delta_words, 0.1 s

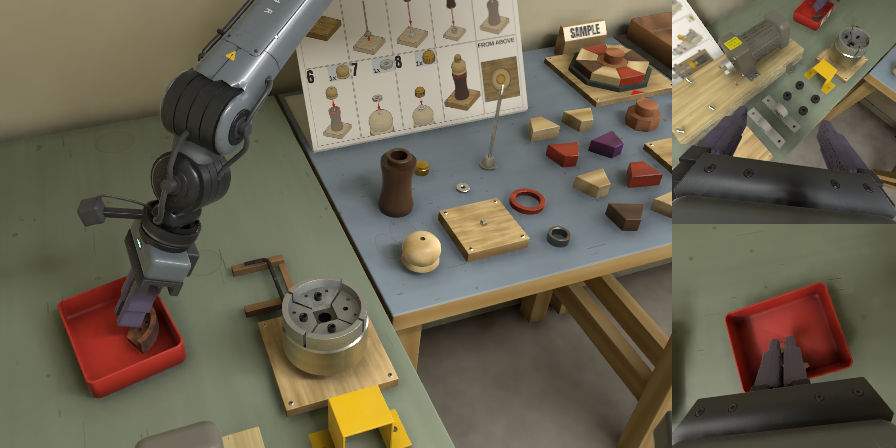R -259 656 577, -46 87 -19, -39 0 92, 8. L 162 490 218, -62 72 31, 54 11 83, 94. Base. Camera 705, 0 66 75, 100 0 0

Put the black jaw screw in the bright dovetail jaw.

R right 14 up 37 near 1 ccw 1 close 8 L right 0 B500500500
